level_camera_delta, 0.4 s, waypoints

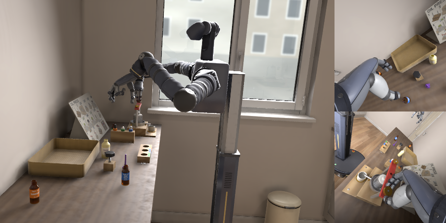R -175 463 2373, 0 100 -1, -8 -1 -100, 25, tips 14 24 124, 24 64 125, 6 63 126, -10 40 66, -21 40 59. L -193 307 1545, 0 100 0, 100 0 2, 73, tips 15 -3 125, 24 -91 126, 7 -91 125, -10 -40 66, -22 -39 59. Base. Camera 682, 1 22 98, 100 -6 0

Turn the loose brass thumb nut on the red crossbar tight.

R500501501501558500481t504532489i498486495m499486493r500500496l500500497 L500500500500500500501t500501500i500500500m500500500r500500500l500500500 B500500500
